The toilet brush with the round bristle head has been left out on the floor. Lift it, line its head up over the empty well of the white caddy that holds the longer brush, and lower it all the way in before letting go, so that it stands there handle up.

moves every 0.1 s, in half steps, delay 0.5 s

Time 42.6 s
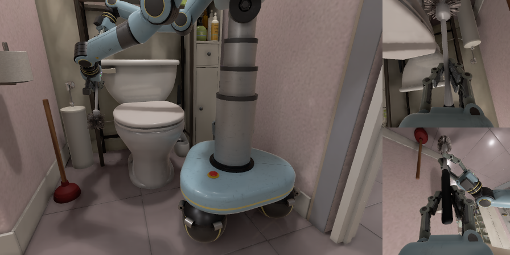C519 R398488481473582450579489440023e490457503 L395526476474559576404479484008e480460411

L502498499500500500540
L502500499500500500540
L500500500500500500540
L501500502500500500528
hold
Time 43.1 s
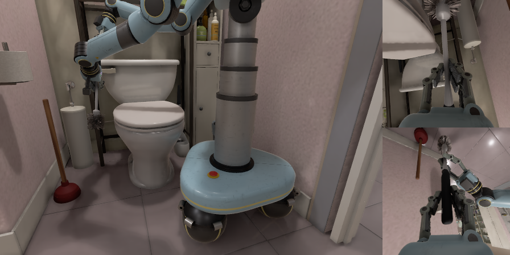C519 R397488481473582450579489440022e490457503 L395526476474559576404479484008e480460411

L502498499
hold
hold
L503496493
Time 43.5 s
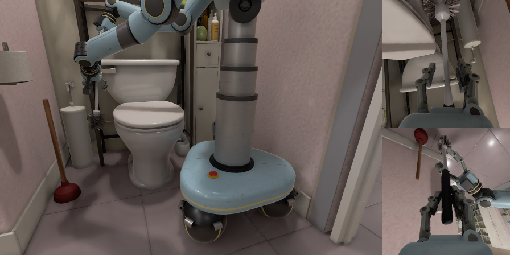C519 R397488481473582450579489440022e490457503 L395526476474560576404479484057e480460411

L508490480
L514482461
L521474443
R505494506500500503500 L527472429500498500500
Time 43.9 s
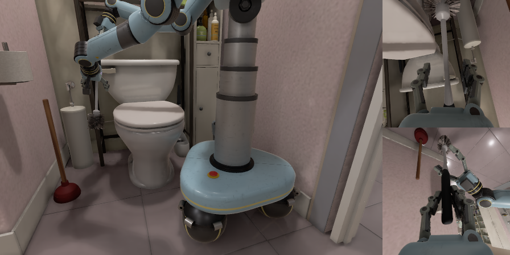C519 R397488481473582450579489440022e490457503 L395526476474560576404479484070e480460411

R507486517498500504500 L533470422501494502500
R515474531497500507500 L538472419501488502500
R522460548498500511500 L540474419500482500500
R533452563498500514500 L544478421502478499500
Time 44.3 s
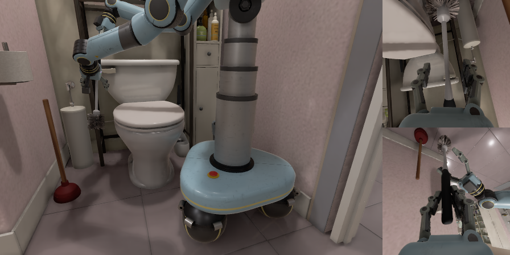C519 R397488481473582450579489440022e490457503 L397523471474560576404479484070e487465407

R539446575496500515500 L547478424502476499500
R544444582497500517500 L548482426500478500500
R548444584499500516500 L550484429500480500500
R551446584502500513500 L545486443501482502500
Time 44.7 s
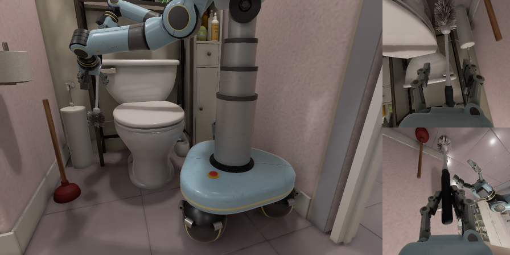C519 R399485484471581449579491440022e492459505 L403518456470560574405478479070e498471399

R554450585504502512500 L535490460501488502500
R556454585507504510500 L522494476500494500500
R561458584511504505500
R566464585516506501500
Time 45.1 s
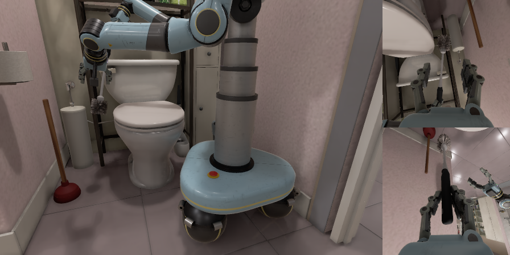C519 R407474499461576448580499439022e500464519 L413514440458560568409479464070e515476388

R569470586518508497500
R571478585521512492500
R571486582525516487500
R568496574524520482500
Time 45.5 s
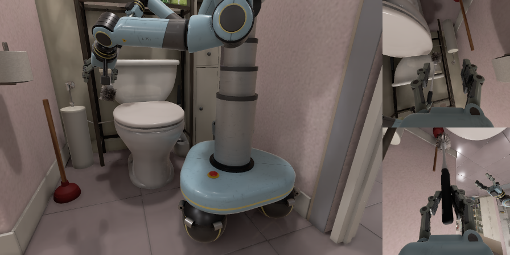C519 R418464517454574451578508438022e511464540 L420511430452560564413478455070e526476380

R564504565522522482500
R555512556520526483500
R551518550518530484500
R545522542516532484500
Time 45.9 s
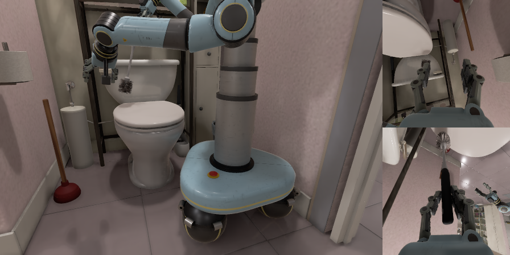C519 R432458535453581464575514435022e525455563 L420512430452560564413479455070e527476380

R541524537512532486500 L502498499
R538528532509534489500
R535530529509536491500
R533530525507536493500
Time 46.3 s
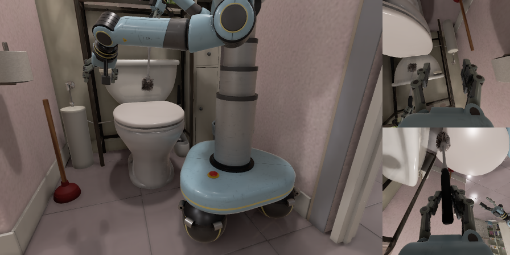C519 R446458549460590485566517426022e536445576 L420512430452560564413479455070e527476380

R531532522507536493500
R528534522506536495500
R526534518505536496500
R524534517503536498500
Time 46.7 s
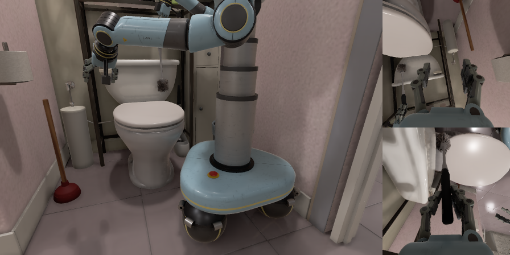C519 R455464557468595502548518414022e541442579 L421511430452560564413479455070e527476380

R523536515503538498500
R523538515504538499500
R523540515503538500500
R522540516501536502500
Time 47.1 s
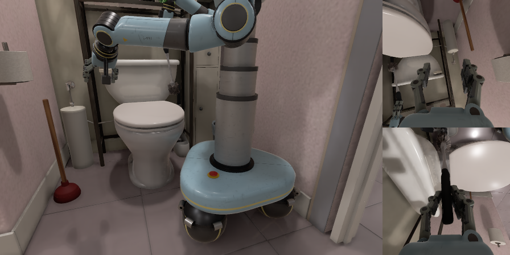C519 R461471562475596514525521405022e546445577 L421511430452560564413479455070e527476380

R521542515501536502500
R519542513503538500500
R519544513501538502500
R519546513501536504500
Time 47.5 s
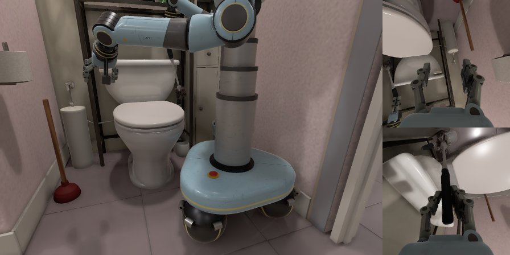C519 R466479565481596523499523403022e549449573 L421511430452560564413479455070e527476380

R521550515501536504500
R519552513501536504500
R518556514500538503500
R519560516499538506500
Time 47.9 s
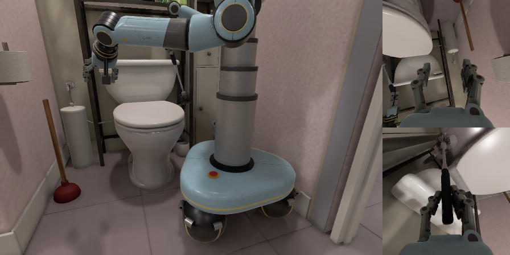C519 R470488569487595528472523407022e553454568 L421511430452560564413479455070e527476380

R520562518499536506500
R523568518500534507500
R522574521500534510500
R522580524499536513500
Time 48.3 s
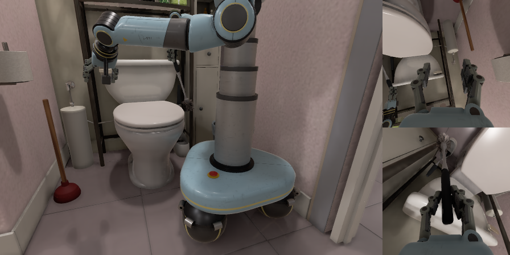C519 R474499572492595531447522418022e557457564 L421511430452560564413479455070e527476380

R523588528499534513500
R523594532501530514500
R524598537502528516500
R522590541504524516500
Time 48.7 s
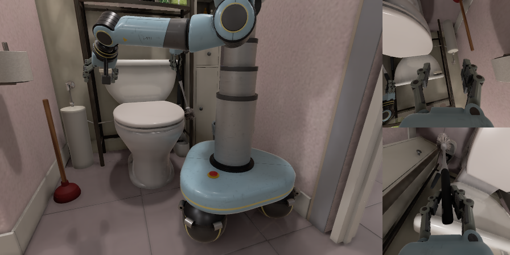C519 R478513575496595532426519436022e560460559 L421511430452560564413479455070e527476380

R516578540503518515500
R510556535503514510500
R502534530502510506500
R498516521502506503500
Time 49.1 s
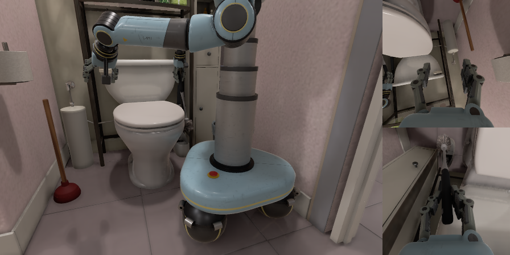C519 R483532581495595532411510456022e563462555 L421511430452560564413479455070e527476380

R498506511
hold
hold
hold
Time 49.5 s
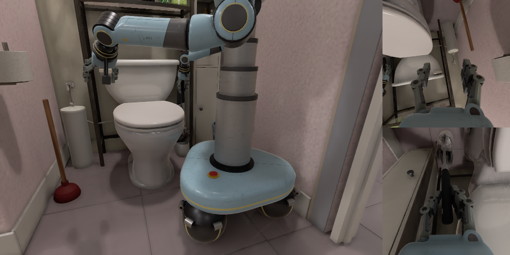C519 R487551590490593536404500471022e562464552 L421511430452560564413479455070e527476380

hold
R500506500500500503500
R500512500499500506500
R500520500
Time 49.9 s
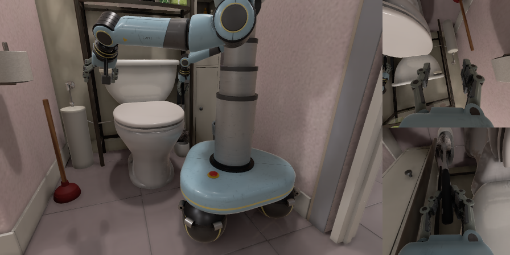C519 R487552593490593536404500473022e561464552 L421511430452560564413479455070e527476380

R500524500
R499526498
R502528499
R500530500
R500534500
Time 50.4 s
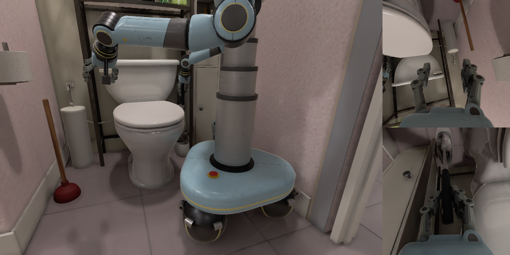C519 R487554593487592536404497473022e561464551 L421511430452560564413479455070e527476380

R499538498
R500542497
R500544500
R500544500
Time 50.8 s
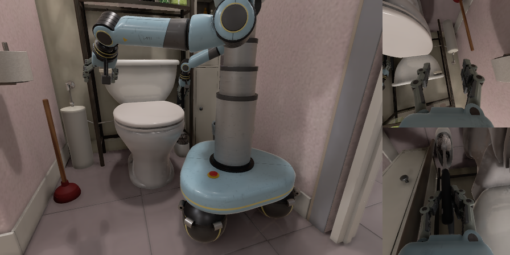C519 R487560593487592536404497473022e558466549 L421511430452560564413479455070e527476380

R500538500
R502532499
R502526499
R502518499
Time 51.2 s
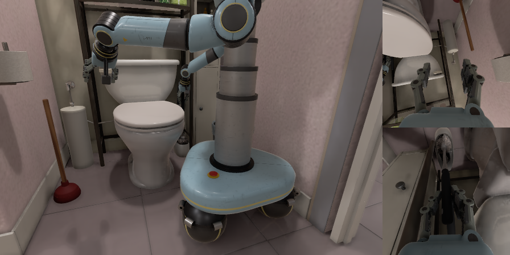C519 R486569593487592536404497473022e552469545 L421511430452560564413479455070e527476380

R500512500
R500506500
R499502498
hold
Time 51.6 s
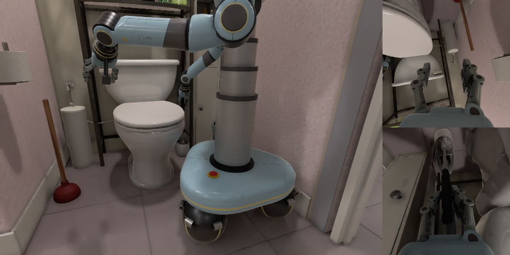C519 R486578593487592536404497473022e545470543 L421511430452560564413479455070e527476380

hold
hold
R503500500
R501504502
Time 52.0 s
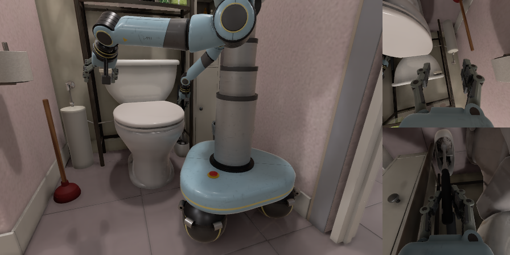C519 R486580593487592536404497473022e541470542 L421511430452560564413479455070e527476380

R500506500
R502498499
hold
hold
hold
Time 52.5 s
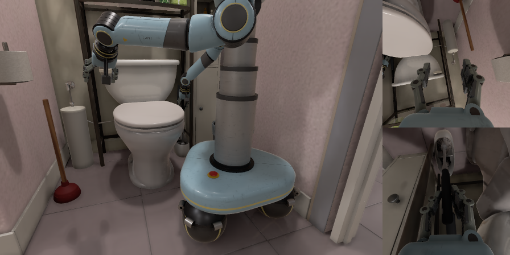C519 R486580593487592536404497473022e540470542 L421511430452560564413479455070e527476380

hold
hold
R500500500500500500528
hold
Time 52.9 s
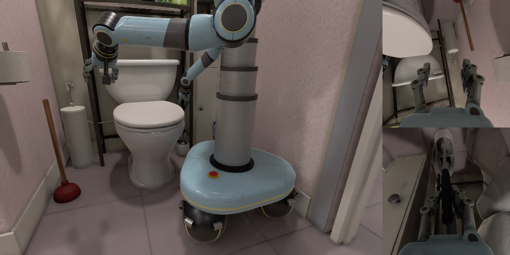C519 R487580593487592536404497473022e541470542 L421511430452560564413479455070e527476380

hold
hold
hold
hold
R502496496
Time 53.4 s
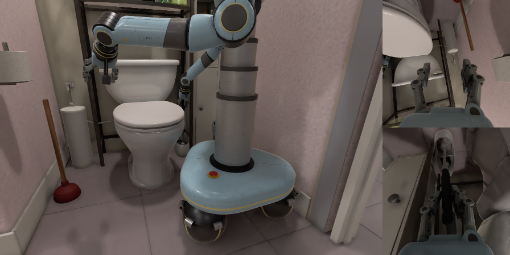C519 R486580593487592536404497473023e540470542 L421511430452560564413479455070e527476380

R504486485
R509474471
R514460451497500500500
R519450434
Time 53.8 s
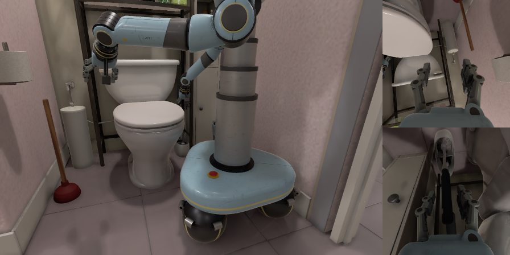C519 R486580593487592536404497473050e540470542 L421511430452560564413479455070e527476380

R523446419497500500500
R526448412497500500510
R524454416497500500500
R520464429
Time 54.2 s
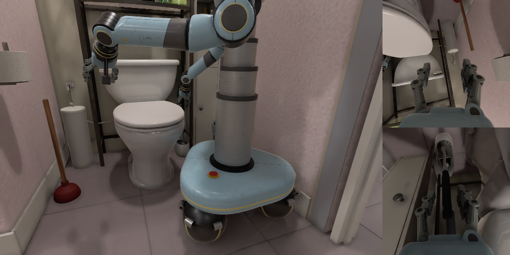C519 R488577588488592536404497473050e546471541 L421511430452560564413479455070e527476380

R516474447
R510484466
R504494485
hold
